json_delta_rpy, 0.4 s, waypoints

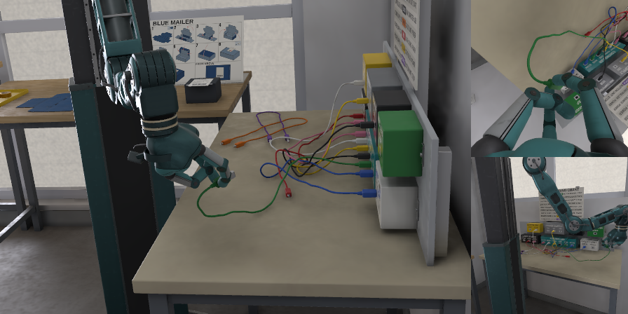R 475 138 153, -25 61 -75, -29 69 66, 21, tips 0 29 105, 12 7 150, -11 6 150. Base. Camera 1477 -35 554, -92 20 -33, 23 97 -7

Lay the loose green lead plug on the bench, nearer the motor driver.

{"arm": {"position": {"x": 29.2, "y": -7.0, "z": -20.0}, "rotation": {"roll": -7.7, "pitch": -3.3, "yaw": 28.8}, "grip": 0.05, "index": {"index_x": -17.6, "index_y": -9.7, "index_z": -11.6}, "middle": {"middle_x": 17.3, "middle_y": -9.6, "middle_z": -11.5}}}
